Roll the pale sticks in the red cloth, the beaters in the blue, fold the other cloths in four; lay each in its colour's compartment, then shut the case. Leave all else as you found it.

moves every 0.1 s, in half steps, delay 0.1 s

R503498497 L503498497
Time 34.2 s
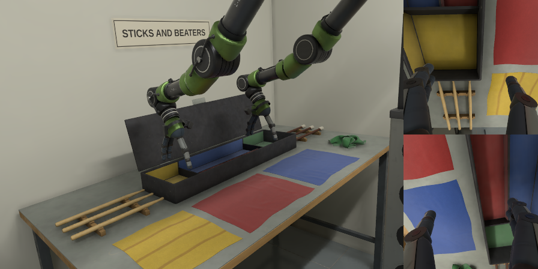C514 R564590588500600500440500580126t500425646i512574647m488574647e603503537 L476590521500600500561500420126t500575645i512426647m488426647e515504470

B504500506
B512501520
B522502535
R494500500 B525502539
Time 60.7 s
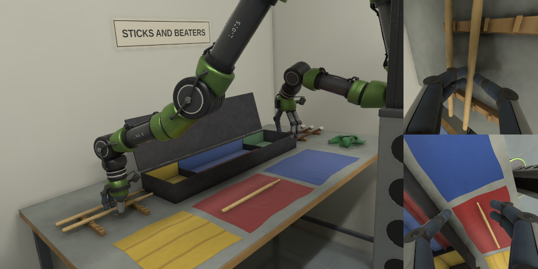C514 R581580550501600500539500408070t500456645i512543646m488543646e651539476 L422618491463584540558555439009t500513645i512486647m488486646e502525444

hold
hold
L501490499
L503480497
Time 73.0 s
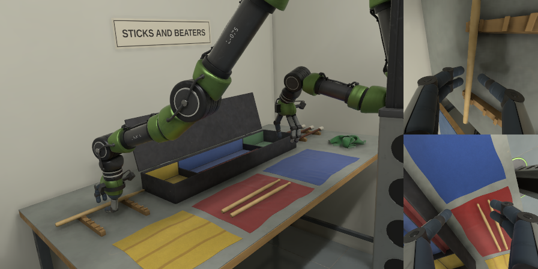C514 R581584550501600500539500408070t500456645i512543646m488543646e651543476 L413616500455575547552566445025t500521646i512480646m488480646e499527446

hold
L500502503
hold
hold
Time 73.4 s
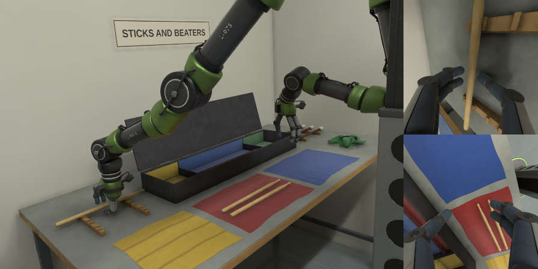C514 R581584550501600500539500408070t500456645i512543646m488543646e651543476 L412618502455575547552566445025t500521646i512480646m488480646e494522449

hold
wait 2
L504496499
hold
hold
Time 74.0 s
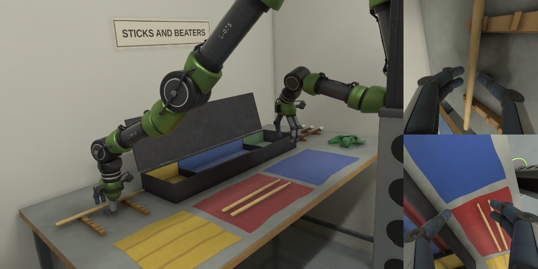C514 R581584550501600500539500408070t500456645i512543646m488543646e651543476 L412618502455575547552566445025t500521646i512480646m488480646e494522449

hold
hold
Lt500494500i500505500m500504500
hold
Lm500504500
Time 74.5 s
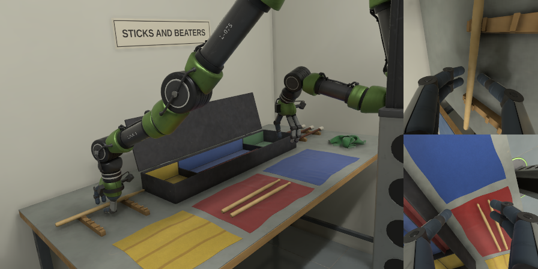C514 R581584550501600500539500408070t500456645i512543646m488543646e651543476 L412618502455575547552566445018t500517646i512483646m488482646e495522449

Lt500494500i500505500m500504500
Lt500494500i500505500m500504500
Lt500494499i500505500m500504500
Lt500500499i500500499m500504500
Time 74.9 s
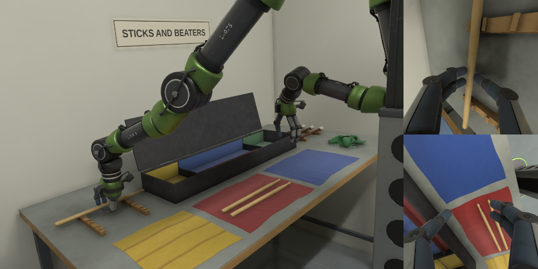C514 R581584550501600500539500408070t500456645i512543646m488543646e651543476 L412618502455575547552566445010t500513646i512486647m488485647e495522449

Lt500496498i500503498m500502499
Lt500493497i500506498m500504498
Lt500489496i500508498m500505498
Lm500506498
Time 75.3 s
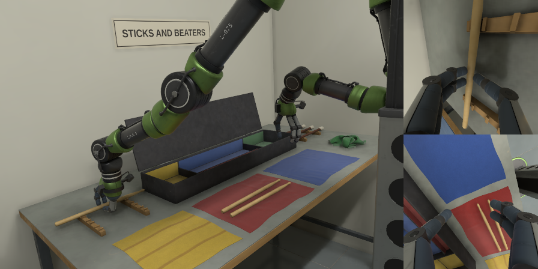C514 R581584550501600500539500408070t500456645i512543646m488543646e651543476 L412618502455575547552566445009t500512645i512486647m488486646e495522449

hold
Lt500492497i500508497
hold
hold
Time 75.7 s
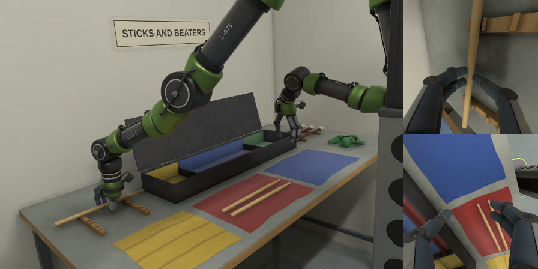C514 R581584550501600500539500408070t500456645i512543646m488543646e651543476 L412618502455575547552566445009t500511645i512486647m488486646e495522449

L501490499
L503480497
L509464492500502500500
L520454480499502499500
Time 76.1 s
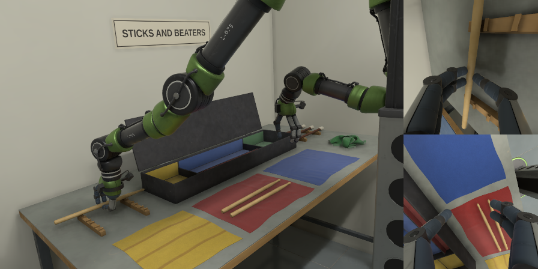C514 R581584550501600500539500408070t500456645i512543646m488543646e651543476 L412616501455576547552565445009t500512645i512486647m488486646e497525447

L541458456497502497500
L565470432496500496500
L582482414495500494500
L586486407495500494500
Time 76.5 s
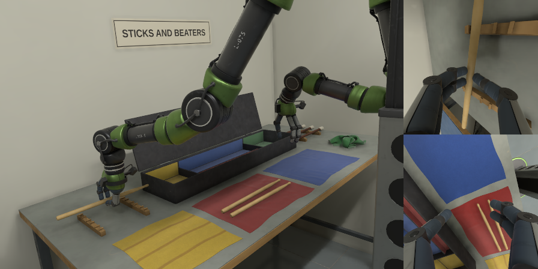C514 R581584550501600500539500408070t500456645i512543646m488543646e651543476 L421610492457578546553563443009t500512645i512486647m488486646e511536438

L588488406493500493500
L588490406492500494500
L586490407492500494500
L588492409493500495500
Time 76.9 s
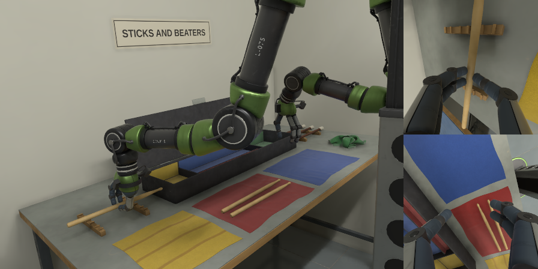C514 R582584550501600500539500408070t500456645i512543646m488543646e651543476 L434608478460581543555559441009t500512645i512486647m488486646e523542431

L592492413495500494500
L598492421493500493500
L607494440492500494500
L616496462492500494500m500507497
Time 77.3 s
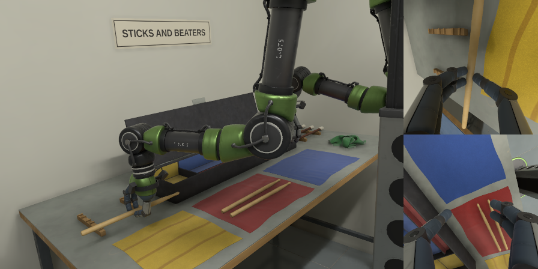C514 R582584550501600500539500408070t500456645i512543646m488543646e651543476 L450607464463584540557555439009t500512645i512486647m488486646e540546423

L623500488493500495500
L624502508495500494500
L625504520496500496500
L625504526496500496500
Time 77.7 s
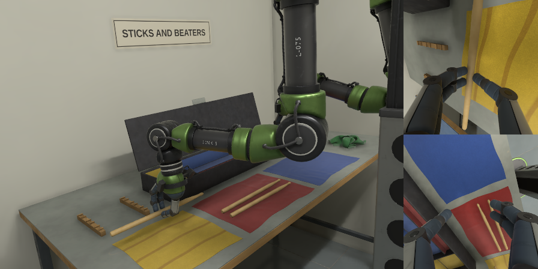C514 R582584551501600500539500408070t500456645i512543646m488543646e650543476 L473607462466587536559550437008t500512645i512486647m488486646e559546414

R501498499 L625506526496500496500
L623506527496500496500
L623506527498500494500
L623504527498502494500
